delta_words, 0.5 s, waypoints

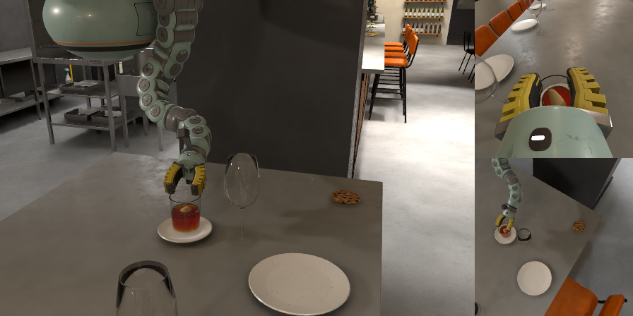R -130 442 971, -14 31 -94, -99 0 15, 41. Camera 565, 0 35 93, 100 0 0

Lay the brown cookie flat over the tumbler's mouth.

R right 6 up 19 away 4 ccw 1 close 1
